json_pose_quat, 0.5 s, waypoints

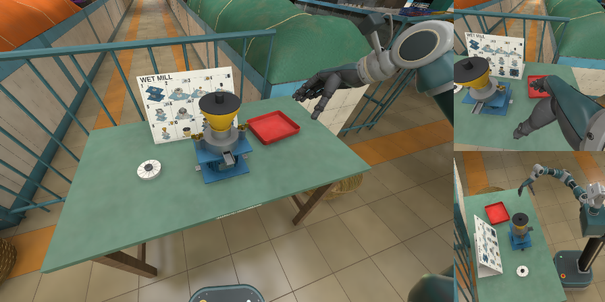R 530 -255 313, -9 52 -85, 100 3 -9, 96, tips 15 -12 123, 21 106 124, 4 106 125, -13 107 122, -28 104 102. Base. Head -3 47. Camera 132 -10 570, 67 -4 -74, -6 -100 0
{"arm": {"position": [0.530, -0.255, 0.313], "rotation": [0.224, -0.679, -0.681, -0.159], "gripper": 0.096, "thumb": [0.015, -0.012, 0.123], "index": [0.021, 0.106, 0.124], "middle": [0.004, 0.106, 0.125], "ring": [-0.013, 0.107, 0.122], "little": [-0.028, 0.104, 0.102]}, "base": [0.000, 0.000, 0.000], "head": [-0.060, 0.828]}

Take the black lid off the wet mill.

{"arm": {"position": [0.578, -0.053, 0.352], "rotation": [0.098, -0.611, -0.784, -0.043]}, "head": [-0.062, 0.827]}
